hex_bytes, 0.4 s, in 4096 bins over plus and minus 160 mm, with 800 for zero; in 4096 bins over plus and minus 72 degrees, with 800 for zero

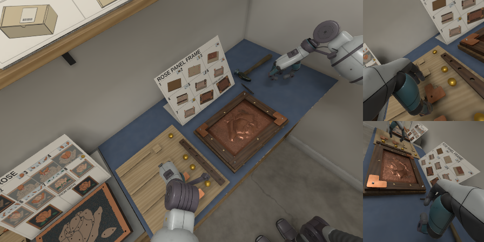R 396 702 642, -1 100 0, -100 -1 1, 11, tips 24 36 133, 26 81 135, 8 54 93. L -151 749 177, -2 100 2, 64 3 -76, 70, tips 22 -13 153, 30 -104 154, 6 -103 154. Base. Camera 1607, -14 84 53, 99 16 0

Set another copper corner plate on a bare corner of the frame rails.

800800800800800800E778008008008008008008008008008A180393080080080069A800800800800800800800800800800800800
